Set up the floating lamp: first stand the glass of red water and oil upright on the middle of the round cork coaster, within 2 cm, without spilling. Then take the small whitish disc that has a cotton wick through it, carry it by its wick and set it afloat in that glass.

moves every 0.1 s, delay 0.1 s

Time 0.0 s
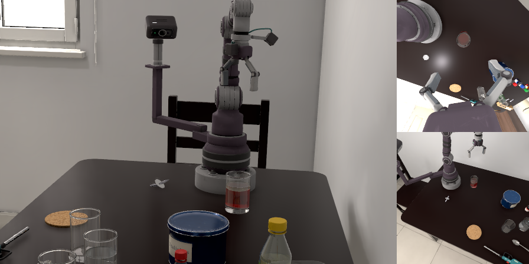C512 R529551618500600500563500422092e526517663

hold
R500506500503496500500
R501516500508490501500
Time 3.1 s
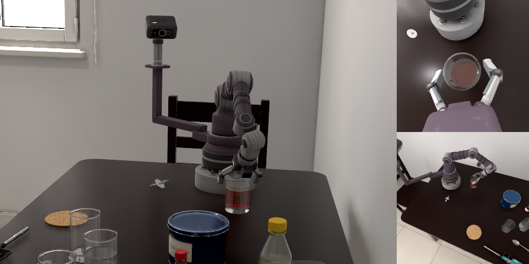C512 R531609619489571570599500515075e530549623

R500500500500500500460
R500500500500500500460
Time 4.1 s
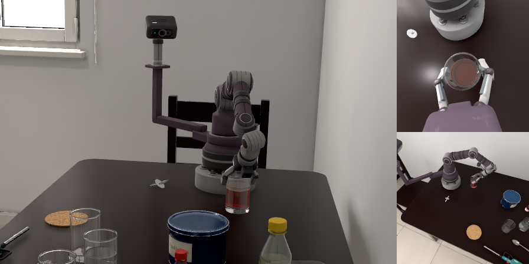C512 R531609619489571570599500515059e530549623

R499492500500499500500
R496484499500498500500
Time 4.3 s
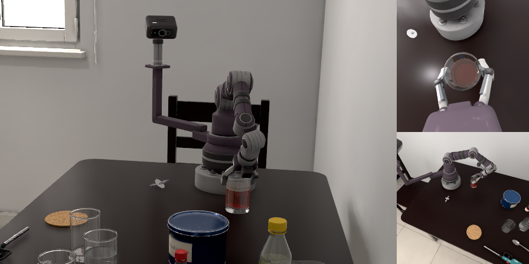C512 R531609619489571570599500515059e530548624

R486477496500492500500
R474477492500487500500
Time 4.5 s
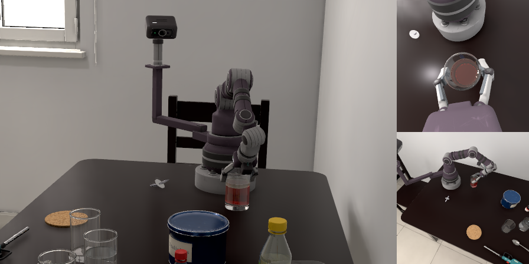C512 R529604618486571569598500520059e529546624

R464483489500481500500
R458490488500478500500
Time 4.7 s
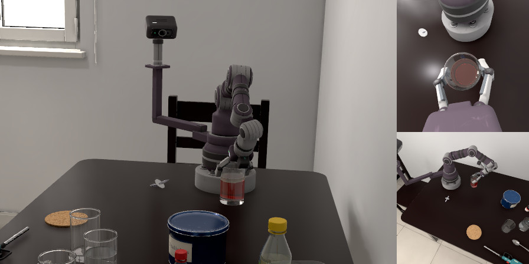C512 R524602617481571568596500527059e529545625

R455496487500476500500
R454499487500475501500
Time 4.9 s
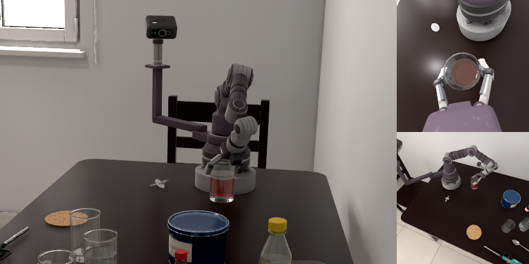C512 R517601615472571565592500539059e530546625

R454499487500475501500
R454499487500475501500e503513495
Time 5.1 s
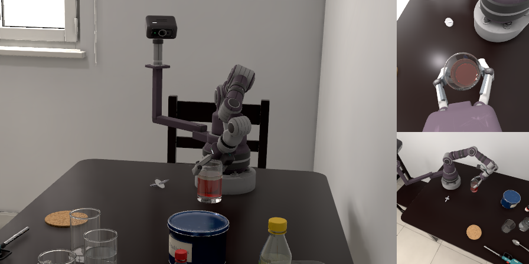C512 R509601613463571560585500552059e531547624

R454499487500475500500e502516495
R455499487501475500500e505518495
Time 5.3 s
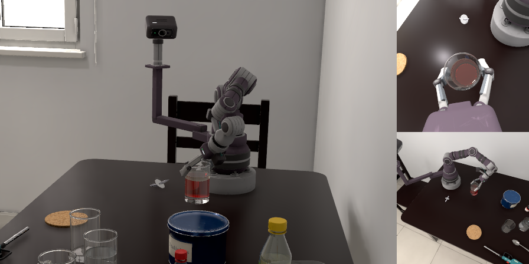C512 R501601611455571554578501563059e531549623

R455499488501476500500e511519497
R455498487501475500500e512522497
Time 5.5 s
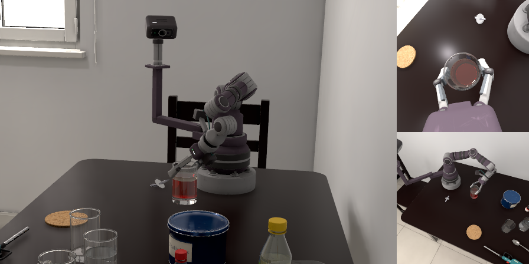C512 R494601610449571548568500573059e532552623

R455498486500475500500e510524497
R455497485499474501500e506525497
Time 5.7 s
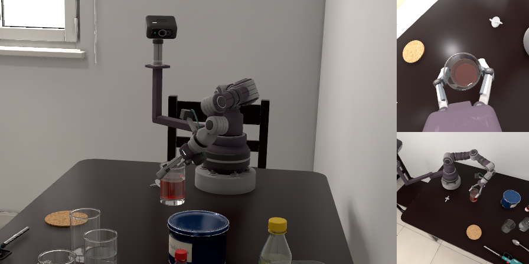C512 R486601608443571541558499582059e534556622

R455497485499474501500
R455497485500474501500
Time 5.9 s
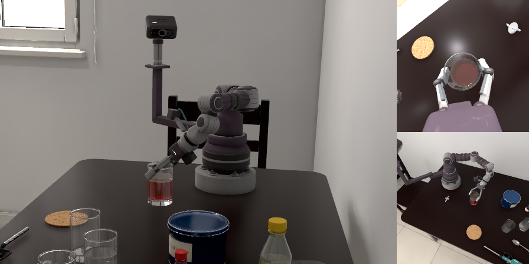C512 R479601606438571533546500589059e534560621

R455497485500474501500
R455498485500475501500
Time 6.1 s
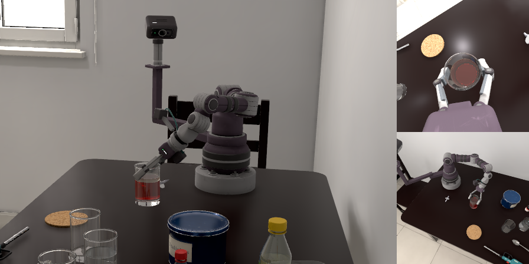C512 R471601604434571523533500594059e533563621

R454498486500475501500
R454498486500475501500
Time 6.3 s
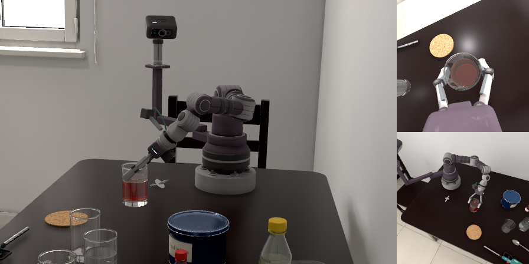C512 R462601601431571512516500599059e530564621

R454499487500475501500
R455499487500475501500
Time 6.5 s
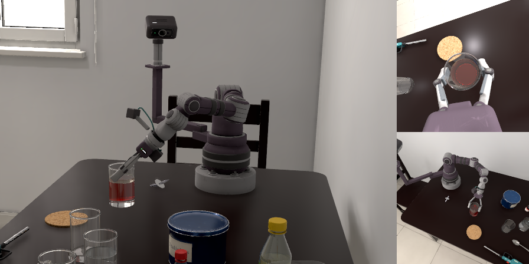C512 R456601600430571504506500600059e526565620

R455499487499475501500
R455499486499475501500
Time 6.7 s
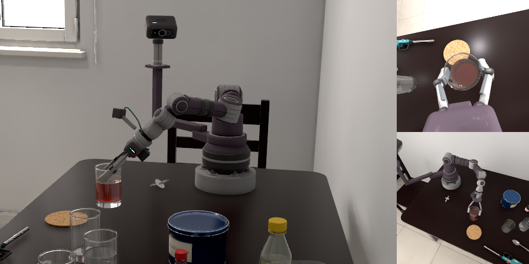C512 R449601598430571494492500600059e520566621

R454499486500475500500
R456502487500476500500
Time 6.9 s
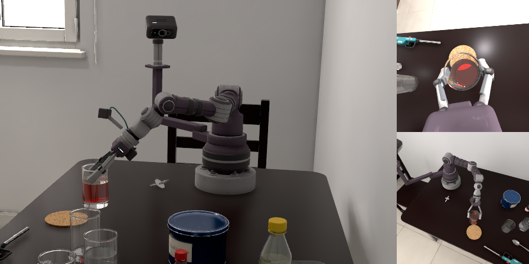C512 R441601596431571485478500598059e513565622

R465508490500480500500
R476515493499486500500
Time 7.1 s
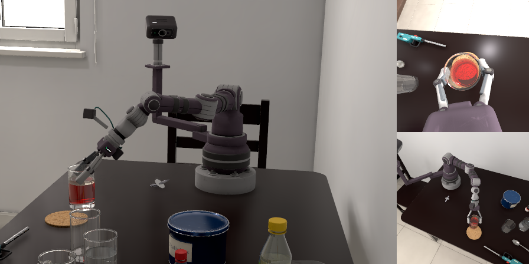C512 R434602594434571476466500594059e505564625

R487518496
R494516498
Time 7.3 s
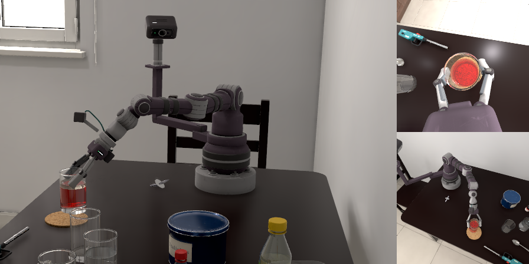C512 R431605594435571472460500592059e501565627

R498511499
R500505500500499500500
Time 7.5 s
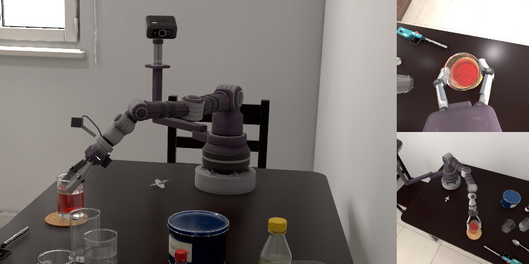C512 R431607594435571472460500592059e501567627

hold
hold
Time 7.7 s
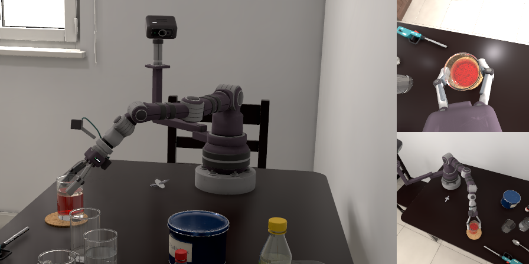C512 R431607594435571471460500592059e501567627

hold
R500501500500500500533
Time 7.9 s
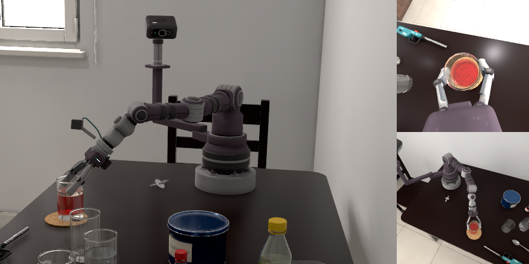C512 R431607594435571471460500591059e501567627

hold
hold
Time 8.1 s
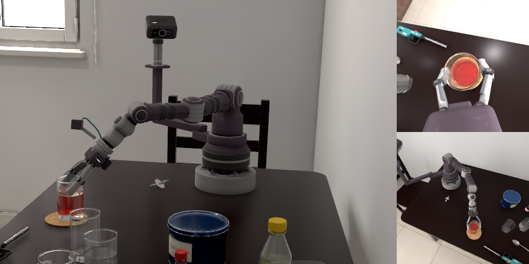C512 R431608594435571471460500591064e501567627

hold
hold
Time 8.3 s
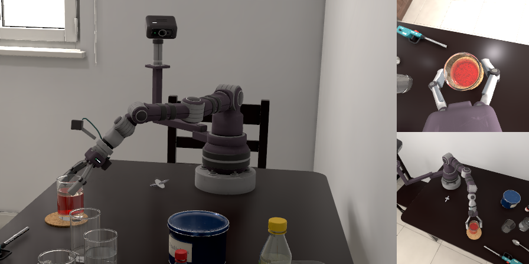C512 R431608594435571471460500591079e501567627

hold
hold
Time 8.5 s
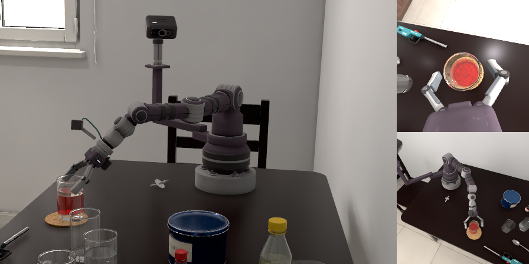C512 R431608594435571471460500591092e501567627

hold
R501499500
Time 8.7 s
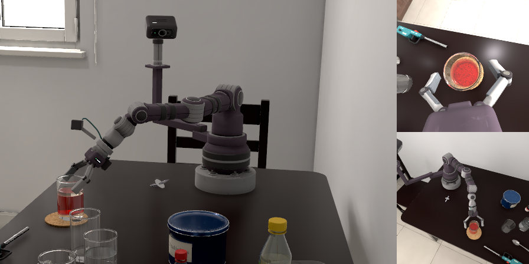C512 R431608594435571471460500591092e501567627

R506493503
R514487509500501499500
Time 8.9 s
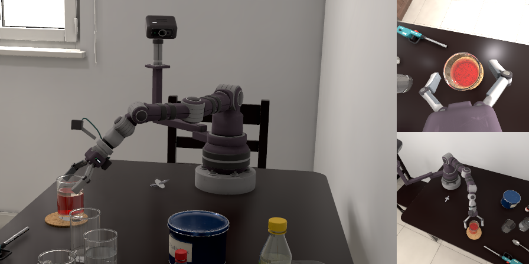C512 R431607594435571471460500591092e502567627

R525481521500504495500e529496487
R535480533499507490460
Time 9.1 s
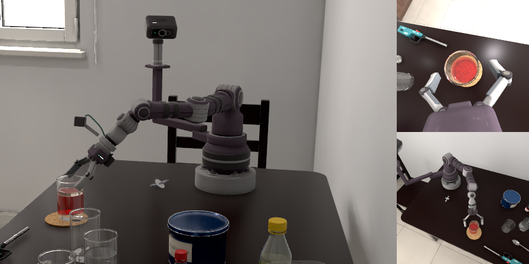C512 R435604596436572472461501592092e506566624

R542483546498511485460e530484491
R545489554497515480460e526471495
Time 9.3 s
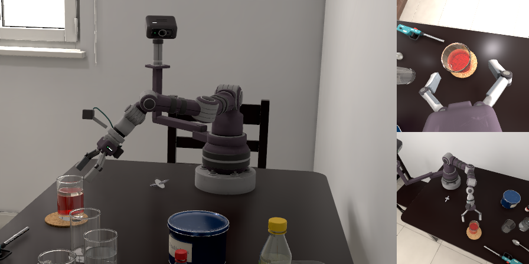C512 R441601603439575475466504594092e512565622

R547495560498518477500e520460500
R548500562500519475460e515453506
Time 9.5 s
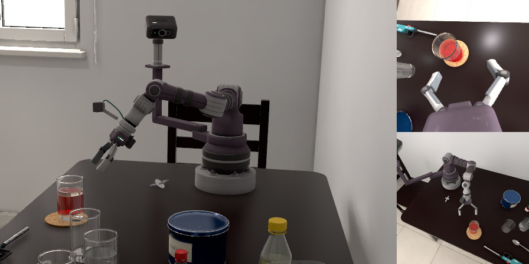C512 R449599612446581478476510597081e516559622

R549501563501519475460e512449512
R550501564502520475460e510450517
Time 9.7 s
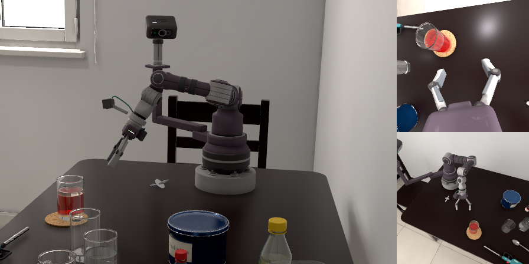C512 R456599622455587483488513598064e518551623

R550501564503521476462e507456520
R550501564505522476500e504463520
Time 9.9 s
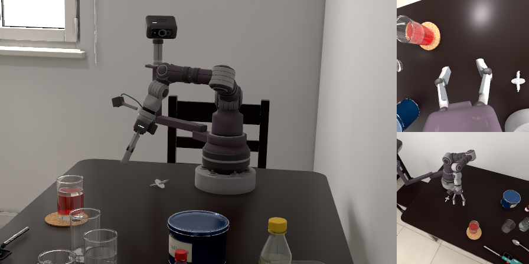C512 R465599633465593488501514599045e520543626

R549502564506522477500
R547506562507522479500
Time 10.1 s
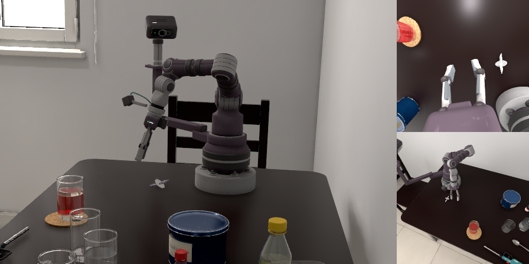C512 R473599643475597493515511598027e520538629

R539521553506519482500
R529535542505515486500
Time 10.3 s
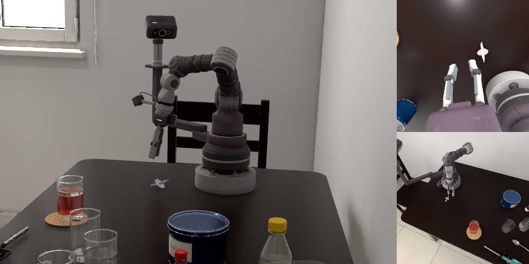C512 R480601652485599498527506596026e519536631

R517539527504509491500
R508534515
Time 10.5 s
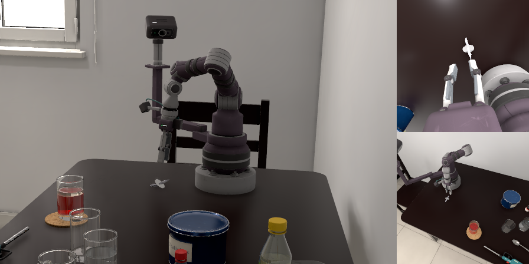C512 R484608657492600501534502594026e513539630

R503522506502502498500
hold
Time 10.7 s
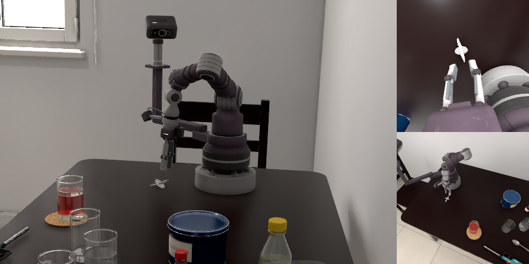C512 R485612659493600502535501594026e510542630

hold
hold
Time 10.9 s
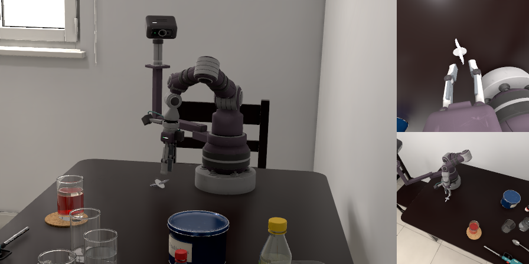C512 R485613659493600502535500594026e509542629

hold
R499505500
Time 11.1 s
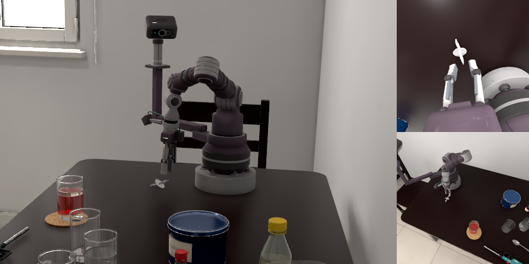C512 R485613659493600503535500594026e509542629

R498511501
R498516501
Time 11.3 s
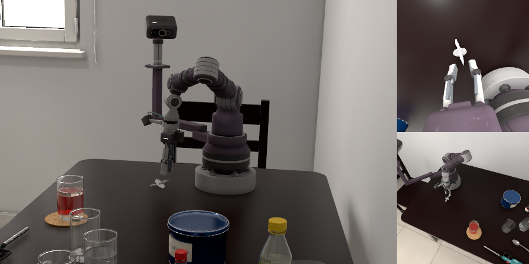C512 R485615659493600503535500594026e508543629

R498517501
R499516500e492516496
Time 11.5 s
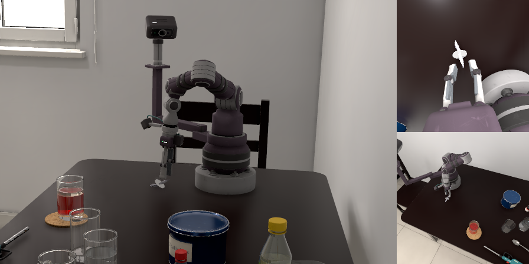C512 R484618659493600503535500594026e506545629

R500514500
hold
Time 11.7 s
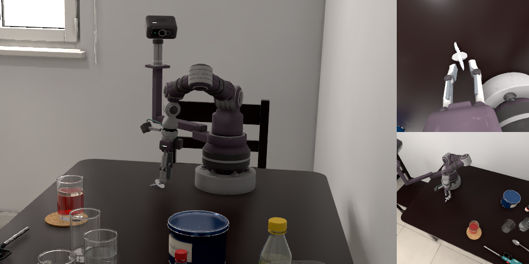C512 R484620659494600503535500594026e505548628

hold
hold
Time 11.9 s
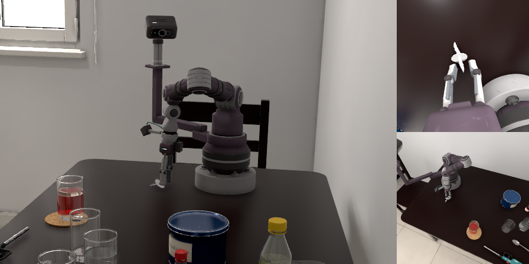C512 R484621659493600503535500594026e505549628

R500501500500500500474
hold
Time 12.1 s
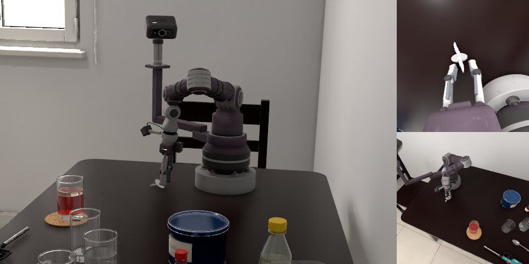C512 R484621659493600503535500594026e505549628

hold
hold
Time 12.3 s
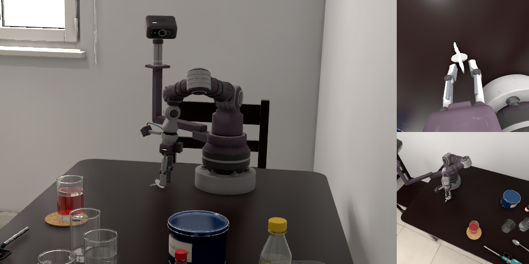C512 R484621659493600503535500594026e505549628

hold
hold
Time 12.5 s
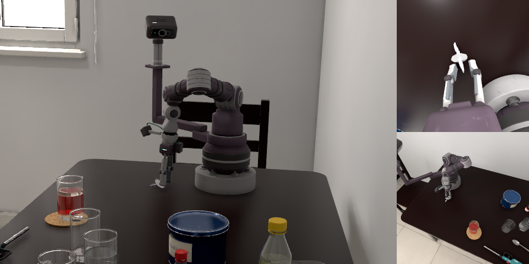C512 R484621659493600503535500594026e505549628

hold
hold
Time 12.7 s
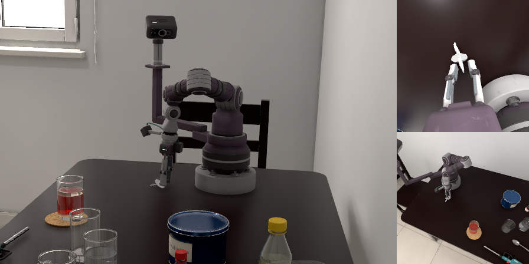C512 R484621659493600503535500594015e505549628

hold
hold
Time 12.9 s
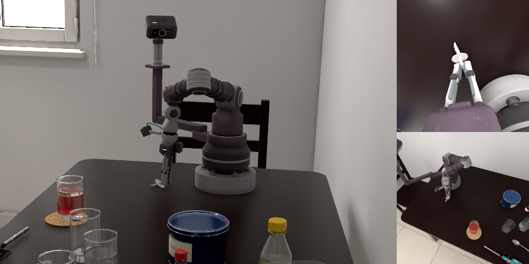C512 R484621659493600503535500594005e505549628

hold
hold
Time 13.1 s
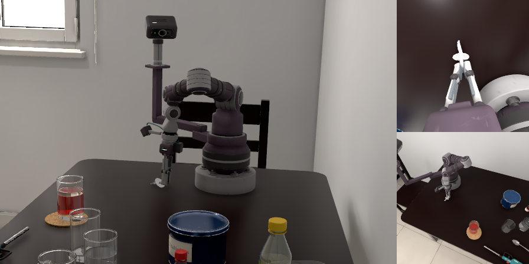C512 R484621659493600503535500594004e505549628

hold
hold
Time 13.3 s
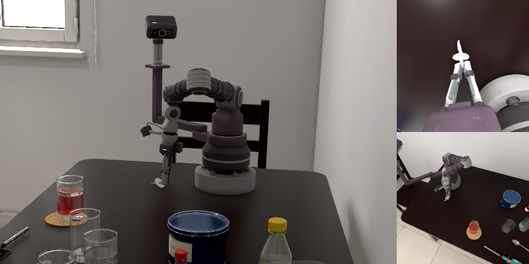C512 R484621659493600503535500594004e505549628

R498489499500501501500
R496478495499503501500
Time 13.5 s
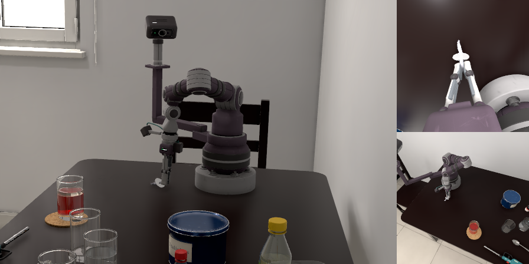C512 R484621659493600503536500593004e505549628

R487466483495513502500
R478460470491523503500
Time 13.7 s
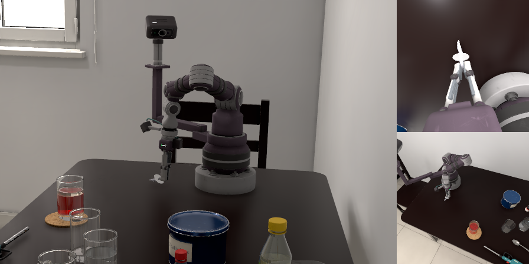C512 R483616657492600502539502592006e508544629

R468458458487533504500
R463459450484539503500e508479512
